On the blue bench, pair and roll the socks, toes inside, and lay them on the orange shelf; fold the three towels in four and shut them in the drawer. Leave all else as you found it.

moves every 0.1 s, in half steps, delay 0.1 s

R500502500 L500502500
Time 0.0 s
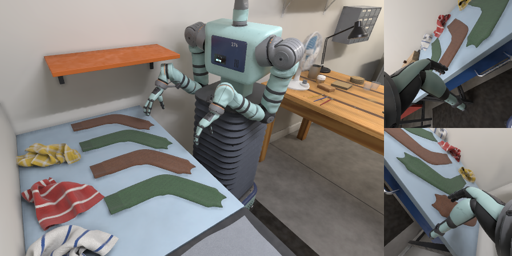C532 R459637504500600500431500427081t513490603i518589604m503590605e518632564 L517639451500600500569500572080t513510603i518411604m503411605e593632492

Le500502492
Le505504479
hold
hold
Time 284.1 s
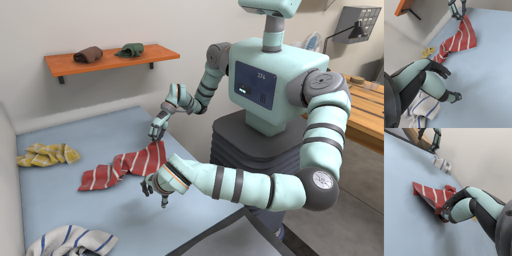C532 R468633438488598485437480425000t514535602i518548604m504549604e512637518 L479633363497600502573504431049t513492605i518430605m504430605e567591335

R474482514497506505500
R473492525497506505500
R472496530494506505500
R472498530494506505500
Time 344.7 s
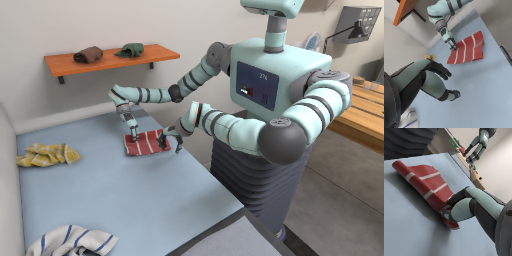C532 R440648461506599492553490416000t514536602i517549605m504547604e484619519 L486627412495600502591506459039t513487604i518434606m504434606e548566341

R480500530e492494504 L510496454500484500500
R481502531 L510498454500484500500
R481502531 L509498455500482500500
R480500532499500502500 L509496455498482499500
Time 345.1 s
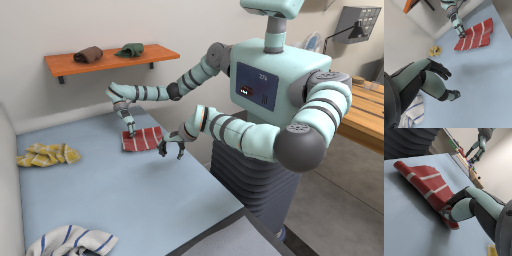C532 R435648468506599491553489416000t514536602i517549605m504547604e482617520 L487626402495600502596506472039t513487604i518434606m504434606e555566336

R481502531 L512496455498482499500e526484484
R481502531498500499500 L510496454500482500500e526484484
R481500531 L509496455500484500500
R482502529 L509498455500484500500
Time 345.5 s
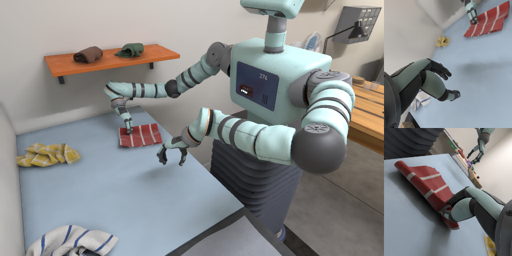C532 R430648475507599489553487416000t514536602i517549605m504547604e480615522 L489624390495600501599505486039t513487604i518434606m504434606e561563332

R481500531500500500500 L510496454500482500500
R481500531 L510496454500482500500
R482502529500500500500 L509496458500484500500
R490502518 L505500475500490500500
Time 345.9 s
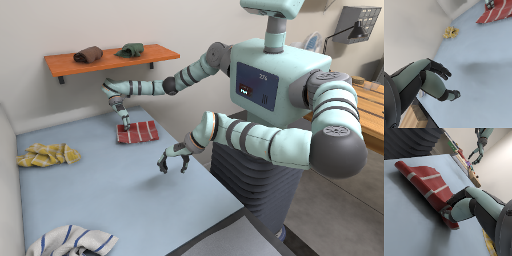C532 R426648481508599488553486416000t514536602i517549605m504547604e477611522 L491623381495600501600505498039t513487604i518434606m504434606e567562329

L503502492
hold
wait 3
R499500502
R498500503t500508497
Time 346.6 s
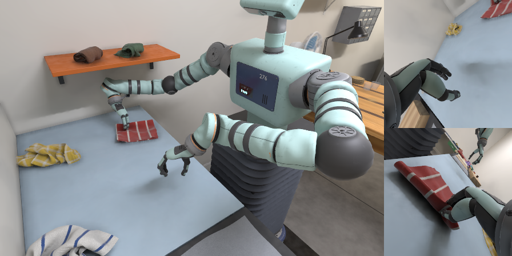C532 R426649482508599489553486416000t514536602i517549605m504547604e477611522 L491623380495600501600505499039t513487604i518434606m504434606e567562329

R499500504t500504499i500494498m500499500
R499498504t499496501i500499500m499503501
R499498504t499488502i501506501m499508502
R499500504t499491501i500504500m499505501
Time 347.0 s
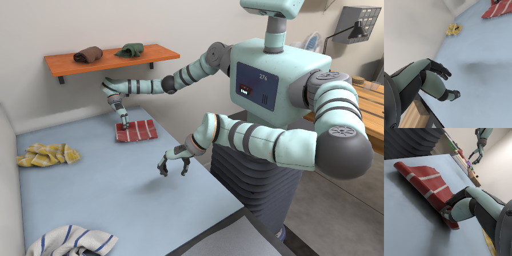C532 R425648483508599489553486416002t514534603i517549605m504548604e476610522 L491623380495600501600505499039t513487604i518434606m504434606e567562329

R499500504t499488501i500509500m500508500
R499500504t500496500i500502500m500501500
R498500506t500493500i500506500m500506500
R497500505t500497500i500502500m500502500
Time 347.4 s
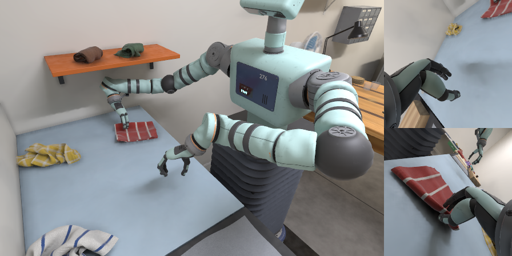C532 R424648484508599489553486416020t513523604i518556605m503555605e476609522 L491623380495600501600505499039t513487604i518434606m504434606e567562329

R498500503t500492500i500507500m500508500
R501498503t500492500i500508500m500508500
R502490501
R503482499
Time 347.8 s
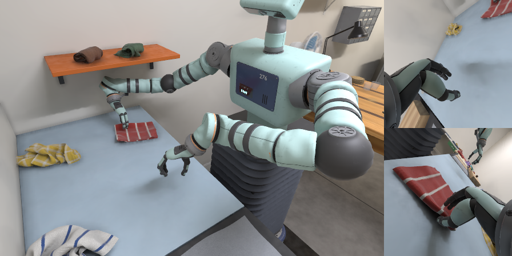C532 R423647485508599489553486416035t513515604i518563605m503563605e475609523 L491623380495600501600505499039t513487604i518434606m504434606e567562329

R503478499
R503478499
R504478498
R506480495498502499500
